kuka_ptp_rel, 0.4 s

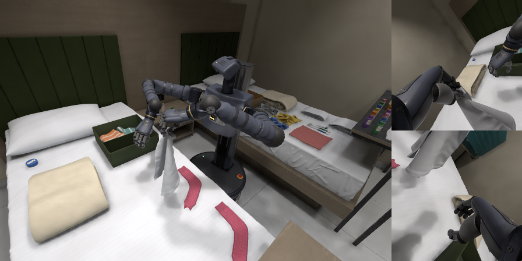R joints 106 58 -101 118 63 -59 40, 556 -205 782, 19 -12 -97, 89 43 12, 44, tips 15 17 124, 21 76 126, 4 76 126, -12 77 122, -28 79 109. L joints 108 32 -76 79 107 -57 -6, 611 25 1002, 20 -30 -93, -50 79 -36, 0, tips 16 -38 125, 22 -53 126, 4 -50 125, -13 -47 121, -28 -49 109. Torso joints 415. Base. Camera 1055 478 1437, -68 -47 -56, -60 79 7

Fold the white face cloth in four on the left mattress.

R: PTP_REL {A1 -1.59, A2 -3.51, A3 0.74, A4 -7.46, A5 9.13, A6 6.87, A7 -16.63}
R: GRIP(44.2)
L: PTP_REL {A1 -1.27, A2 -0.07, A3 3.04, A4 -0.39, A5 5.04, A6 -4.80, A7 -7.11}
